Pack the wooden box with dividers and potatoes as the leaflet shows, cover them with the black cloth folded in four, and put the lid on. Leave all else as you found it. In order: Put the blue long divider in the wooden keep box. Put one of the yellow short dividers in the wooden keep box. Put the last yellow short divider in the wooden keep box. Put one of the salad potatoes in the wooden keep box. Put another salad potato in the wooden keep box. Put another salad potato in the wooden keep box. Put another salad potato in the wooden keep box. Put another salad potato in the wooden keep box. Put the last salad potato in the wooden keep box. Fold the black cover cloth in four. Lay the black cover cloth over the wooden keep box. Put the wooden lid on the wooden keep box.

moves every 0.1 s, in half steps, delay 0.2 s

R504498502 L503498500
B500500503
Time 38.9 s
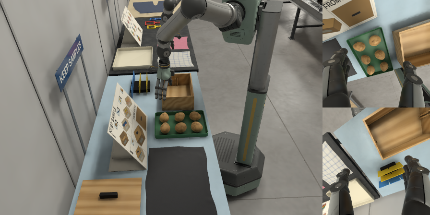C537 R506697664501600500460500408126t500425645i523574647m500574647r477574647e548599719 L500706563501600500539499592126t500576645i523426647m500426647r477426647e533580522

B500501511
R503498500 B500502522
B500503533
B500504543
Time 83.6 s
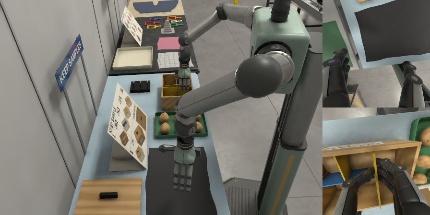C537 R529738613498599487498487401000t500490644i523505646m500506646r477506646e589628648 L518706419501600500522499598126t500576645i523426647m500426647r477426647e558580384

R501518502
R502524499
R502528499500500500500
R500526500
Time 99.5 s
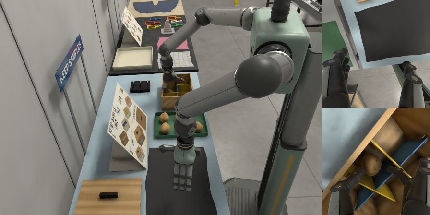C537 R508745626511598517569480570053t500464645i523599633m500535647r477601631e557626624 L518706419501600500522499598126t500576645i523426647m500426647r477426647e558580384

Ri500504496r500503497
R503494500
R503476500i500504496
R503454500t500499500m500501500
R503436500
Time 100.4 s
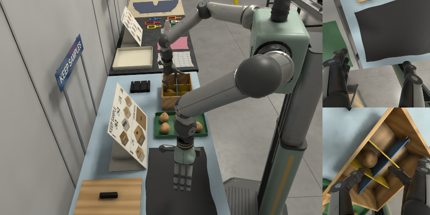C537 R508730625510598517570480569055t500463645i523598633m500536647r477600631e560618628 L518706419501600500522499598126t500576645i523426647m500426647r477426647e558580384

R513490436499548498500t500498500
R516502423499556498500m500502500e479514479
R516504420497558500500t500498500i500504496e476502476 Le497500503
R514504422496556498500e479504479
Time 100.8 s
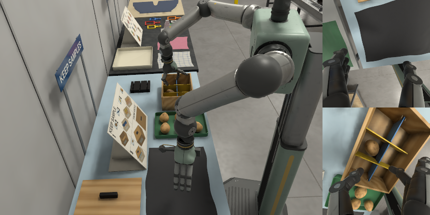C537 R511724613515598513586481547060t500460645i523598633m500538646r477600631e559615628 L518706419501600500522499598126t500576645i523426647m500426647r477426647e558580384

R516502423496556498500m500501500e484506482
R517504422497556500500m500501500e488512486
R516504423497556500500t500499500i500504496e487502485
R517504422497558500500m500501500
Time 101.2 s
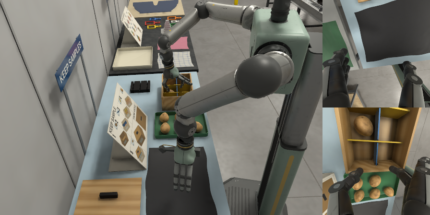C537 R514725596519598504598481507062t500459645i523598633m500539646r477600631e556616624 L518706419501600500522499598126t500576645i523426647m500426647r477426647e558580384

R517502422497558500500t500499500m500501500
R517504422496556498500
R517504425496556498500t500499500i500504496m500501500
R515502432497552500500m500501500
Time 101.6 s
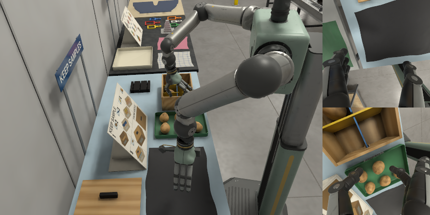C537 R517726578519598494592481465063t500458645i523598633m500540646r477600631e555619623 L518706419501600500522499598126t500576645i523426647m500426647r477426647e558580384

R514502440497544500500
R510502465497526500500
R505500490
Ri500504496
